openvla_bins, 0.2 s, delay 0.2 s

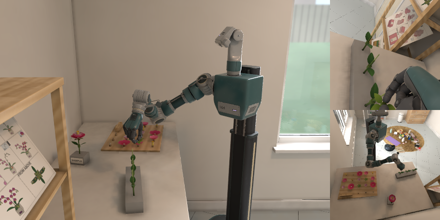R -133 153 1410, 6 96 27, -43 27 -86, 0, tips 18 35 106, 19 56 108, 6 44 64, -10 43 57, -22 42 52. Base. Camera 727, 0 -96 -28

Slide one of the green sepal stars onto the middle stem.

123 137 93 127 126 129 0 128 128 128 128 128 128 128 128 128 128 128 128 128 128 128 128 128 128
